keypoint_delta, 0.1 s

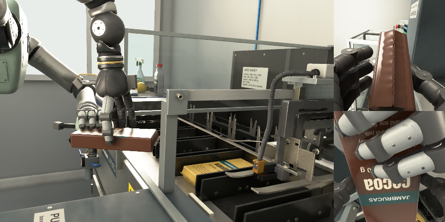R -114 164 607, 9 100 0, 11 -1 99, 81, tips 0 -53 145, 23 77 145, 0 46 146, -23 77 145. L -170 180 603, 32 -2 -95, 1 100 -2, 43, tips 0 31 145, 23 -30 147, 0 -30 147, -23 -30 147. Camera 292, 1 18 98, 100 -4 0

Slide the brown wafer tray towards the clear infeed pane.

R500500500502499515498499485t500507500m500488499 L501500499500505500500496500t500501500i500500500m500500500r500500500
